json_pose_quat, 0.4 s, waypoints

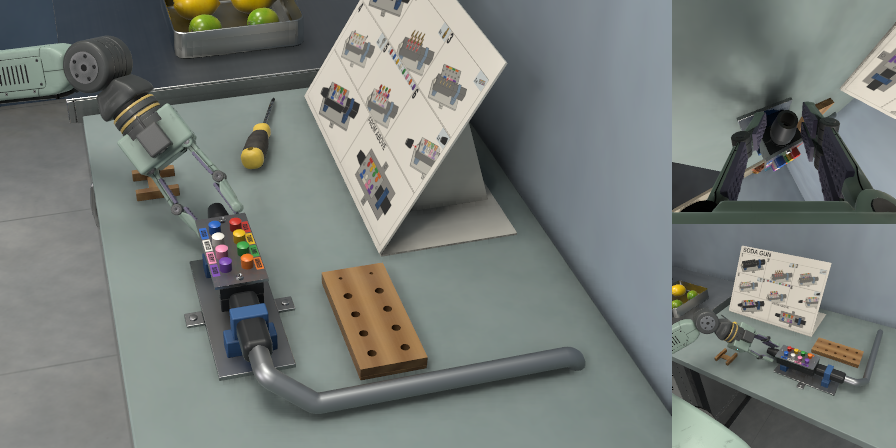R 650 76 50, 49 -60 -63, 85 17 49, 43. Camera 523 -1102 905, 19 78 -60, 97 -24 0
{"arm": {"position": [0.650, 0.076, 0.050], "rotation": [0.426, 0.642, 0.637, -0.042], "gripper": 0.043}}

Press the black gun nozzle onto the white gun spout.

{"arm": {"position": [0.648, 0.080, 0.051], "rotation": [0.425, 0.641, 0.637, -0.042], "gripper": 0.050}}
